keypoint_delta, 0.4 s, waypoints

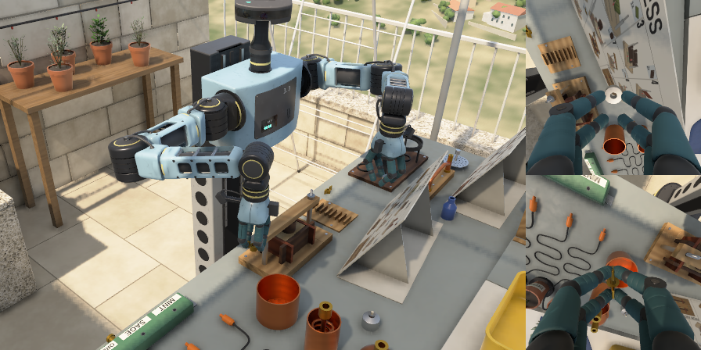R 1 768 936, 0 100 0, 26 0 97, 0, tips 19 -7 130, 19 6 130, -19 6 131, -19 -7 130. L 336 714 1154, -1 100 2, 60 2 -80, 19, tips 18 18 131, 19 -18 131, -19 -14 130, -19 14 130. Base. Camera 1008, 1 53 85, 100 -3 0

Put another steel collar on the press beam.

R501499501499501500499501500t500524485i500461467m500460464r500539467 L500502492492500509511502485t500495498i500508497m500505498r500494498 B500500500
